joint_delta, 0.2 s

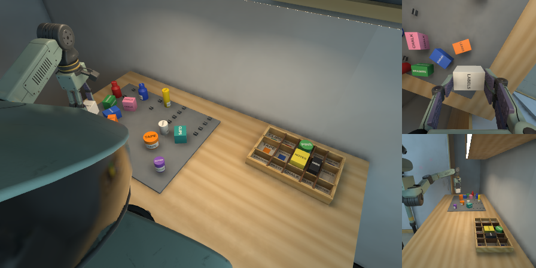R joints -87 106 79 73 78 105 87, 617 438 146, 0 0 -100, -97 -24 0, 59. Torso joints 567. Base. Camera 143 -173 677, 65 25 -71, 35 -94 0

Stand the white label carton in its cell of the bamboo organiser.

R490518502589454483431492 B500500500
